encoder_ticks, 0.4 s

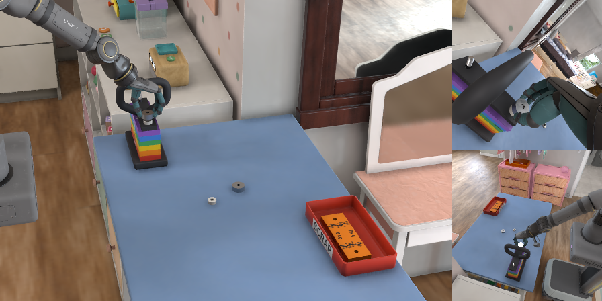R joints -72 29 -46 115 -3 13 40, 477 208 156, 0 0 -100, 100 -2 0, 23, tips 13 19 104, 20 56 106, 5 55 105. Torso joints 554. Base. Camera 209 -1489 1081, 23 82 -52, 96 -26 2
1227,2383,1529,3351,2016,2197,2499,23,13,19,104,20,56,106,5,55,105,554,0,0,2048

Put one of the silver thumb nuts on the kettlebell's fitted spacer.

1228,2386,1531,3352,2018,2193,2500,30,12,16,104,20,58,106,5,58,105,554,0,0,2048
